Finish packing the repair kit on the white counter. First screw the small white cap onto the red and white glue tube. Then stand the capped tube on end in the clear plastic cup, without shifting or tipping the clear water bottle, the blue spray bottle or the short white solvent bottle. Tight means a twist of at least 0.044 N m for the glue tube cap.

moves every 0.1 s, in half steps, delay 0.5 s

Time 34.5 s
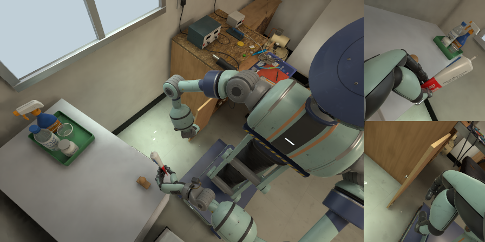C561 R545809394500600499554500584016t517525607i517569608m506543574r490540566e513689399 L501713304469542586588479542007t516465625i521443625m504444625r488448622e606679228

R498498502
hold
hold
R502500500
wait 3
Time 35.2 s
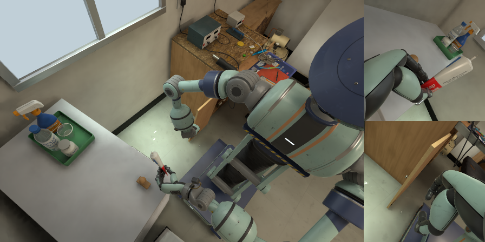C561 R544809393500600499555500584016t517525607i517569608m506543574r490540566e513688399 L501713304469542586588479542007t516465625i521443625m504444625r488448622e606679228

R502502502
R502506502e494510487 Le492492497
R502508500e494512487
R500510498e497514491 Le491494495
R502510502e497516493 L504496503e489490492
R502514502e497520491 Le489492492
R502516502e497522491 L505498505e489496492
R502518502e499524494 Le489496492
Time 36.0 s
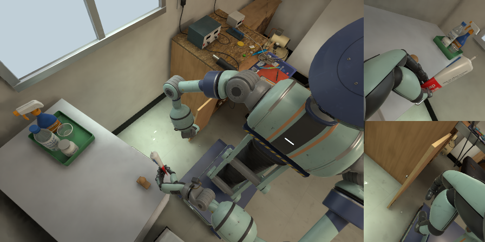C561 R544810394500600499555500584016t517525607i517569608m506543574r490540566e513690399 L501713304469542586588479542007t516465625i521443625m504444625r488448622e607680228

R502522502e499526494 Li499513495m499500500r500502499e489496492
R500524500e497528491 Le489496492
R502524500e497530491 Le489498492
R502526500e497532493 Le489500490
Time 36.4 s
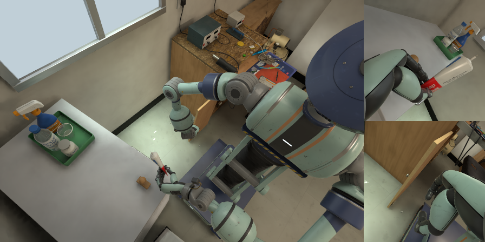C561 R544813393500600500555500584016t517525607i517569608m506543574r490540566e513693399 L501713304469542586588479542007t516465625i521443625m504444625r488448622e606681227

R502530502e499534494 Le489500490
R500532502e499536494 Le489502490
R502532500e497536493 Le489500490
R502534500e497540491 Le489504490
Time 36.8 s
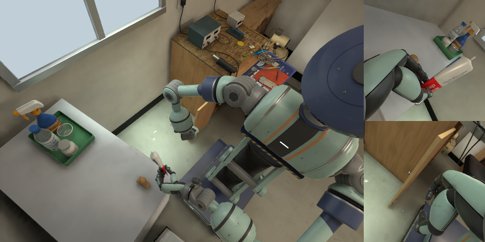C561 R544818393500600499555500584016t517525607i517569608m506543574r490540566e513698399 L501713304469542586588479542007t515465625i521443626m504444625r488448622e605683226

R502536500e497540491 L503496505e491504491
R500536502e499540494 Le491504493
R500538502e499542494 Le491504493
R502540502e499544492 Le491504493
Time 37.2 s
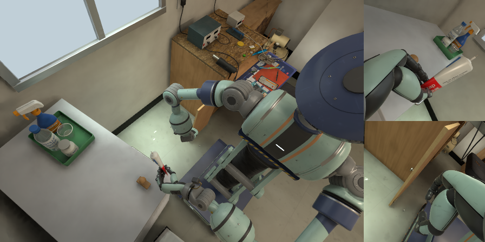C561 R544825394500600500555500584016t517525607i517569608m506543574r490540566e513706399 L501712304469542586588479542007t515465625i521443626m503444625r487448622e604686224

R502542500e499546490 Le493504493
R502542500e499544490 Le493504493
R502542500e501546490 Le495506493
R502540500e501544492 Le495506495
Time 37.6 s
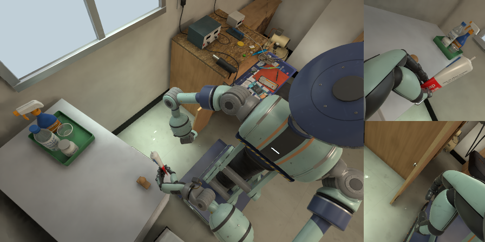C561 R544833394500600500555500584016t517525607i517569608m506543574r490540566e513714399 L501712304469542586588479542007t515465625i521443626m503444625r487448622e603689223

R500540502e499544492 Le495506495
R500540502e499544492 Le495508495
R500536502e499540494 Le497508495
R502534500e499540494 Le497506495
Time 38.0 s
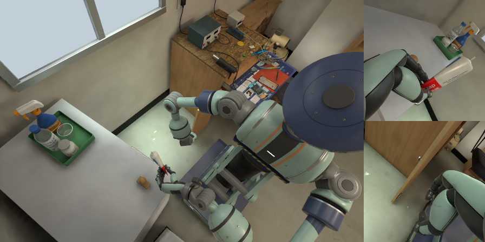C561 R544843394500600499555500584016t517525607i517569608m506543574r490540566e513723398 L501712304469542586588479542007t515465625i521443626m503444625r487448622e602691221

R502536500e499540494 Le497508495
R502536500e499540494 Le498510498
R500536502e499540494 Le498510498
R500536502e499540494 Le498510498
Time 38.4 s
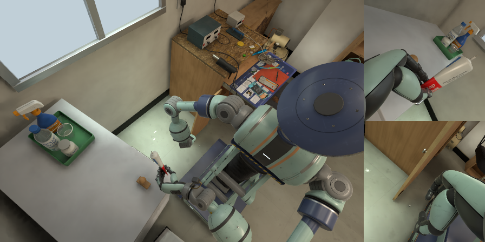C561 R544852393500600499555500584016t517525607i517569608m506543574r490540566e513732398 L501712304469542586588479542007t515465625i521443626m503444625r487448622e601694221

R500536502e499542494 Le498512498
R502536500e499540494 Lt500482494m501500500e500512498
R502536500e499540494 Le500512498
R502536500e499542494 Le500514500
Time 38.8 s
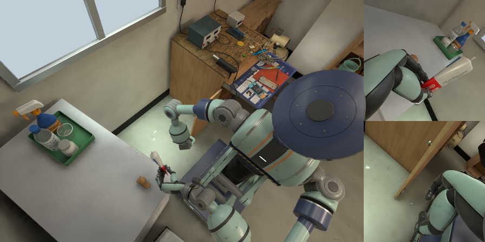C561 R544860393500600500555500584016t517525607i517569608m506543574r490540566e513740398 L501712304469542586588479542007t515465625i521443626m503444625r487448622e600696220

R500538500e499542494 L504500503e500516500
R500538502e499542494 Le500518500
R502538500e499542494 Le500518500
R502538500e499542494 Le500518502
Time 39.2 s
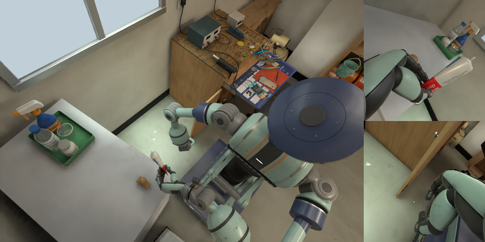C561 R544868394500600499555500584016t517525607i517569608m506543574r490540566e513748398 L501712304469541586588479542007t515465625i521443626m504444625r487448622e600698220

R500538500e499542494 Le500520502
R500536502e499542496 Le500522502
R500538502e499542496 Le500522502
R502538500e499544494 Le500524502
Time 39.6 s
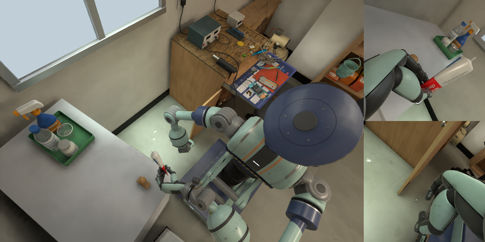C561 R544876394500600500555500584016t517525607i517569608m506543574r490540566e513757398 L501712304469542585588479542007t515465625i521443626m504444625r487448622e599700220

R502538500e499542494 L504498503e499524504
R502536500e499542496 Le499526504
R500536500e498540498 Le499528504
R500532500e496540497 Le497528504
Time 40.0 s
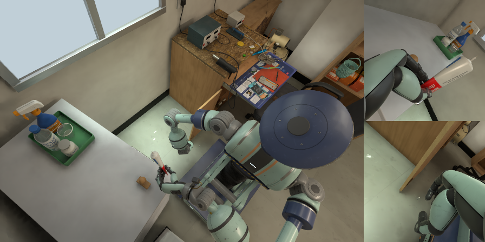C561 R544885394500600500555500584016t517525607i517569608m506543574r490540566e513765398 L501712304469542585588479542007t515465625i521443626m504444625r487448622e599703221

R502530500e496538497 Le497528504
R502530500e499534496 L504500503e497526504
R500528500e499532496 Le497524504
R500526502e499530496 Le497524504
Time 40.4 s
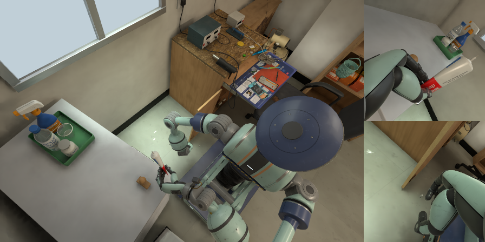C561 R544893394500600500555500584016t517525607i517569608m506543574r490540566e513774398 L501712304469542585588479542007t515465625i521443626m504444625r487448622e599706222

R500522500e501526494 Le495524503
R500520500e501524494 Le496522501
R500520500e501524494 Le498522502
R502518500e499522494 Le496522501
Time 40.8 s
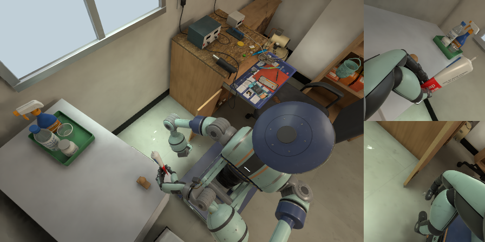C561 R544900394500600500555500584016t517525607i517569608m506543574r490540566e512781398 L501712304469542585588479542007t515465625i521443626m504444625r487448622e600709223

R502514500e499518496 Le496520501
R500512500e501516496
R500510502e501514496
R500506502
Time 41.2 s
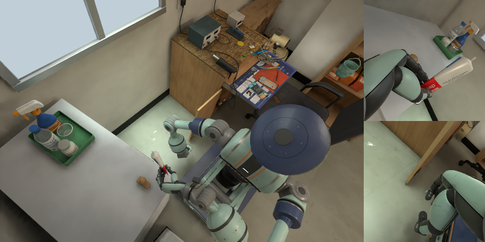C561 R544905394500600500555500584016t517525607i517569608m506543574r490540566e512785398 L501712304469542585588479542007t515465625i521443626m504444625r487448622e600712224

L502500502
R502502500
R502502500
hold
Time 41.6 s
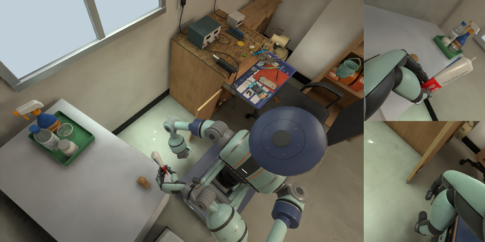C561 R544908393500600500555500584016t517525607i517569608m506543574r490540566e512788398 L501712304469542585588479542007t515465625i521443626m504444625r487448622e599713224

hold
R500502500
R500506500e499512496 L504498503t502482494e496518499
R502516500e499522496 Le495522503
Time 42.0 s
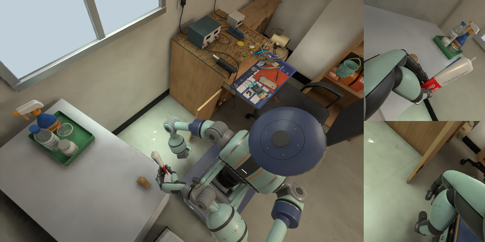C561 R544909394500600500555500584016t517525607i517569608m506543574r490540566e513789398 L501712304469542585588479542007t515465625i521443626m504444625r487448622e599713224

R502524500e499530496 Le495526505
R500528500e499534496 Le495526505
R500532500e499536496 Le495528507
R500532500e499538496 Le495530507
R500530500e501534496 Le495530507
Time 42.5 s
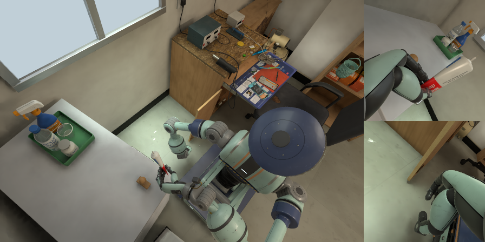C561 R544910394500600500555500584016t517525607i517569608m506543574r490540566e513791398 L501712304469542585588479542007t515465625i521443626m504444625r487448622e599714225

R500524502e501528496 Le495526505
R500518502e501522496 L502498502e495522503
R500510500 L502500502
hold
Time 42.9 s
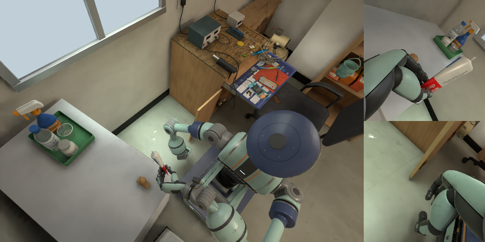C561 R544917394500600500555500584016t517525607i517569608m506543574r490540566e512798398 L501712304469542585588479542007t515465625i521443626m504444625r487448622e599718227

hold
hold
R502500500
hold
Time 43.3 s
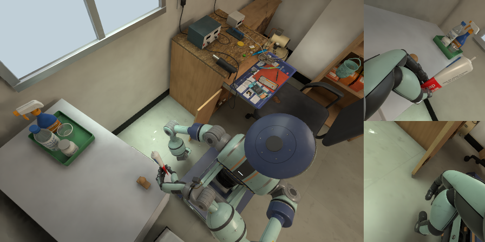C561 R544922394500600499555500584016t517525607i517569608m506543574r490540566e512802398 L501712304469542585588479542007t515465625i521443626m504444625r487448622e599720228

R507502505
R518506515
R530512527
R545516537502500500500
R556520545
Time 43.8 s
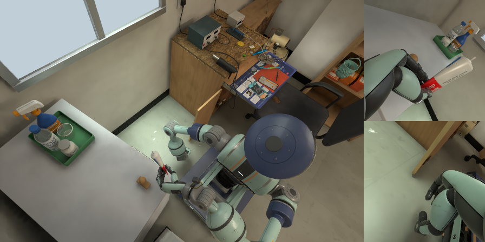C561 R544922394500600500555500584016t517525607i517569608m506543574r490540566e512802398 L501713304469542585588479542007t515465625i521443626m504444625r487448622e599720228

R563522552
R565524554
R564524556
R567524554
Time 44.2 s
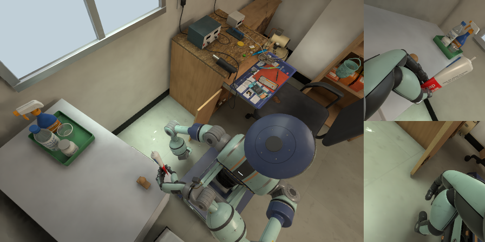C561 R549924398500600500555500584016t517525607i517569608m506543574r490540566e515804399 L501713304469542585588479542007t515465625i521443626m504444625r487448622e599720228

R567526554
R563528552
R556528547
R547526539
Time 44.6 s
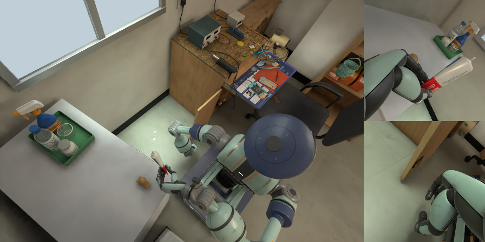C561 R563929409500600500554500584016t517525607i517569608m506543574r490540566e523810402 L501713304469542585588479542007t515465625i521443626m504444625r487448622e599720228

R540522532
R531518525
R522512517
R513506510502502500500
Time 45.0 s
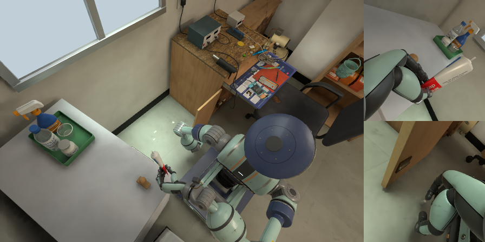C561 R576935420500600500554500584016t517525607i517569608m506543574r490540566e533816403 L501713304469542585588479542007t515465625i521443626m504444625r487448622e599720228

R505502505
R500500500500500500500
R500500500
hold
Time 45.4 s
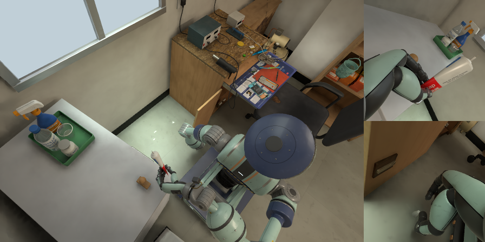C561 R584940427500600500554500584016t517525607i517569608m506543574r490540566e540820403 L501713304469542585588479542007t515465625i521443626m504444625r487448622e599720228

R500502498
R501506496
R499510496
R499512496
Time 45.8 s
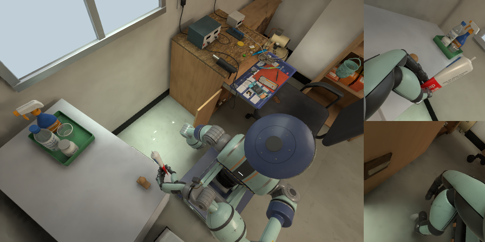C561 R585940428500600501555499584016t517525607i517569608m506543574r490540566e541820403 L501713304469542585588479542007t515465625i521443626m504444625r487448622e599720228

R499510496
R499510496
R499510496
R501510494
R501510496
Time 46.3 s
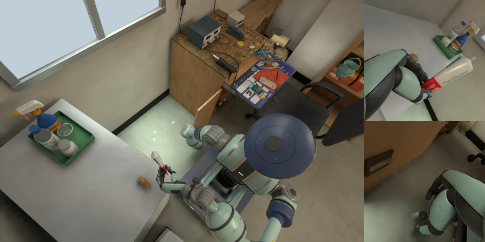C561 R585942427500600501555499584016t517525607i517569608m506543574r490540566e542821402 L501713304469542585588479542007t515465625i521443626m504444625r487448622e599720228

R500510500
R500510500
R502510500498500500500
R500512500
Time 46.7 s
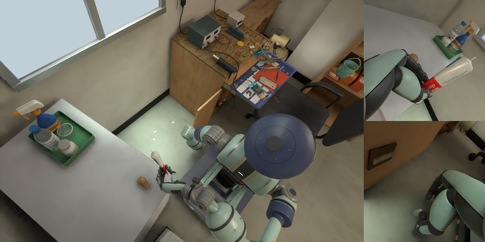C561 R585944426500600500555500584016t517525607i517569608m506543574r490540566e544823400 L501713304469542585588479542007t515465625i521443626m504444625r487448622e599720228

R500512502
R500510500
R502510500
R500512500
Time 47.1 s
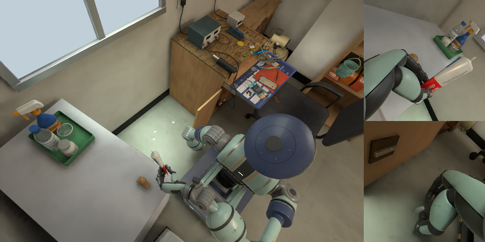C561 R585946425500600500555500584016t517525607i517569608m506543574r490540566e546824399 L501713304469542585588479542007t515465625i521443626m504444625r487448622e599720228

R500510500
R500506500
R500506500
R500506500
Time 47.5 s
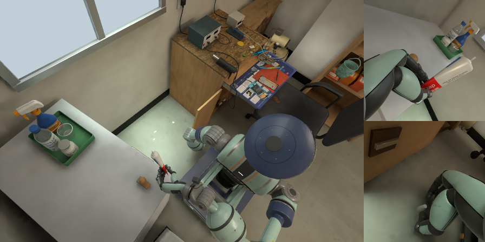C561 R585949425500600500555500584016t517525607i517569608m506543574r490540566e548826397 L501713304469542585588479542007t515465625i521443626m504444625r487448622e599720228

R500498500
hold
R500500500
hold
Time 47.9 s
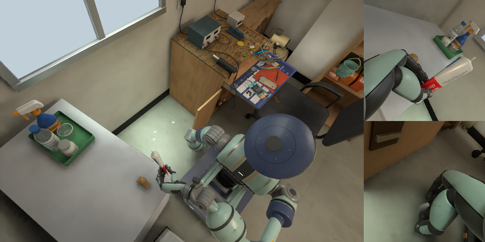C561 R585951425500600500555500584016t517525607i517568608m506543574r490540566e550827396 L501713304469542585588479542007t515465625i521443626m504444625r487448622e599720228

hold
hold
R496496497
R493494495i499500500
